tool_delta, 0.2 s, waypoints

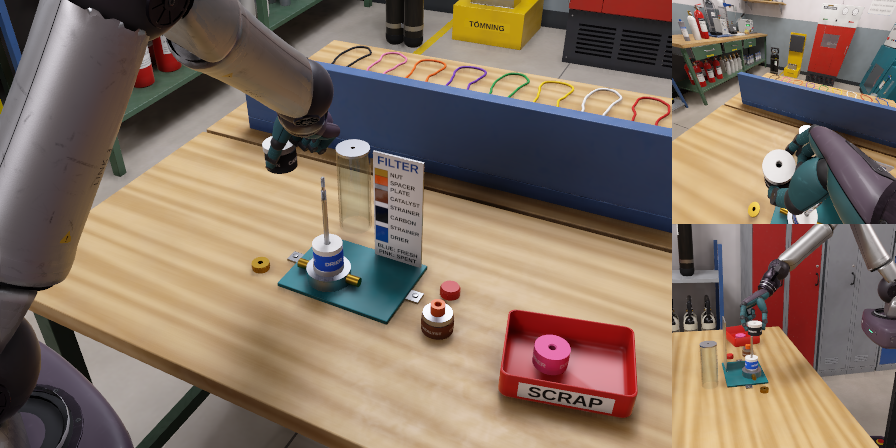R -106 539 935, -44 87 24, 48 0 88, 26, tips 15 18 124, 15 74 125, 6 45 63, -10 42 57, -22 41 52. Base. Camera 762, -3 59 81, 100 5 0

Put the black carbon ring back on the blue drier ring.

R459497455499500502485t501508499i501492499m500500500r500500500l500500500 B500500500
